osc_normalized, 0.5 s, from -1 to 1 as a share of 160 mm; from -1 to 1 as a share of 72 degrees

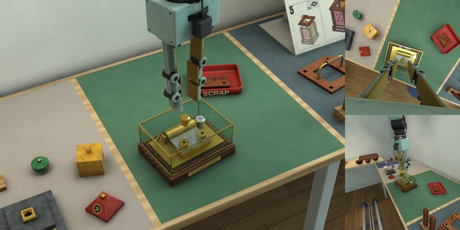R 580 -449 174, 0 0 -100, -95 -30 0, 40. Camera 942 328 862, -30 -69 -66, -91 42 -4

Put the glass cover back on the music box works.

[0.002, -0.004, 0.284, 0.000, 0.000, 0.000, 0.21]
